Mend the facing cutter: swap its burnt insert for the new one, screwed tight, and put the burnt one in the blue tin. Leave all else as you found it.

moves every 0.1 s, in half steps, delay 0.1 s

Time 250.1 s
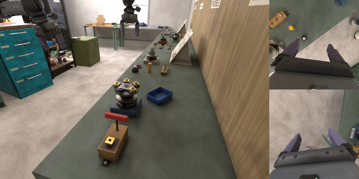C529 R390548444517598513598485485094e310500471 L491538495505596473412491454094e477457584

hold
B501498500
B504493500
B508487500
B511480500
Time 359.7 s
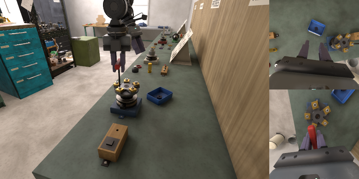C529 R483552377500600500599500514021e478438319 L507549432541587472444500417036e469444516

R500500500501400502500e501502502
R500504500500438500500
R500510500
R500512500
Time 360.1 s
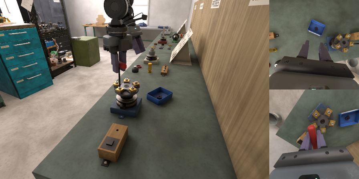C529 R483553378500600500575500566021e478439319 L507549432541587472444500417036e469445516

R500510500500500500500
R500506500
hold
hold
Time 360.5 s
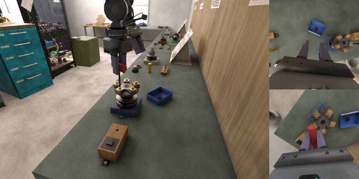C529 R483554378500600500575501566021e478439320 L507549432541587472444500417036e469445516

R500504500500546500500
R499504498500592500500
R499504498499608498500
R499504498499610498500
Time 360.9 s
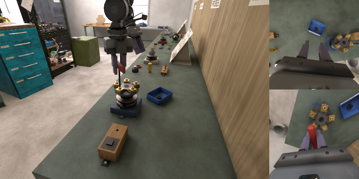C529 R483554378500600500598500519021e477445316 L507549432541587472444500417036e469445516

R500504500500610500500
R500504500500610500500
R500504500500610500500
R500504500500610500500
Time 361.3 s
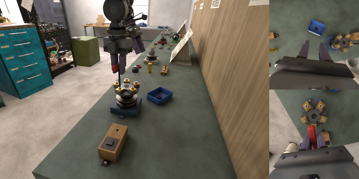C529 R483554378500600499580500440021e475453313 L507549432541587472444500417036e469445516

R500504500500610500500e493520490
R500504500500610500500e496510493
R500504500499610498500e498506499
R500504500499610498500e498506501
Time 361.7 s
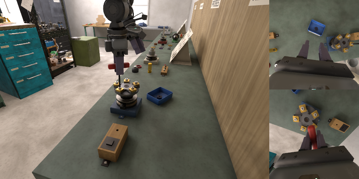C529 R483555378500600500511500401021e474456312 L507549432541587472444500417036e469444516

R500504500500610500500e501498502
R500502500500610500500
R500502500499610498500e501502502
R500502500500610500500e503494503
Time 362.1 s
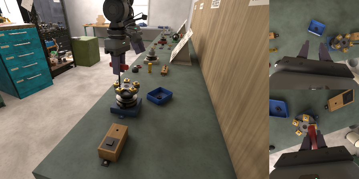C529 R483555378500600500434500425021e474457311 L507549432541587472444500417036e469445516

R502502499500610500500e502498506
R500502500498610501500e499506502
R502502499498610501500e499504504
R502502499500606500500e501498504
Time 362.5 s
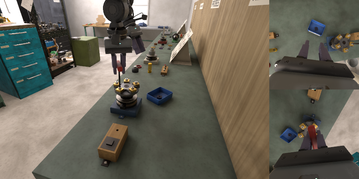C529 R483555378499600500400499498021e474457312 L507549432541587472444500417036e469444516

R500502500499596498500e502494499
R500502500499584498500
R502502499500568500500e498508499
R502502499500552500500e503492503
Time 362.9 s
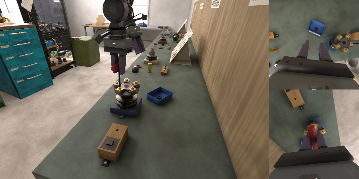C529 R483555378500600500417500556021e474457311 L507549432541587472444500417036e469445516

R502502499500532500500
hold
hold
R500502500500496500500
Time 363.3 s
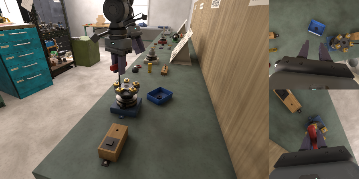C529 R483555378500600500424500565021e474456312 L507549432541587472444500417036e469445517

R500502500500488500500
R500496500500490500500
R500488500
R500476500e505480503
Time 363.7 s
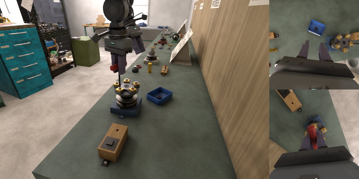C529 R483554378500600500421500561021e475455311 L507549432541587472444500417036e469445517

R500470500498492501500
R501480502500460500500
R501494502500426500500
R500500500500412500500
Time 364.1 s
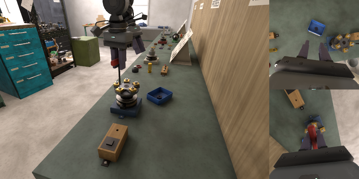C529 R483550378500600500406500535021e476450312 L507549432541587472444500417036e469444516

R500500500500408500500e508468512
R498498499500408500500
R499498496500414500500
R500498477501436502500
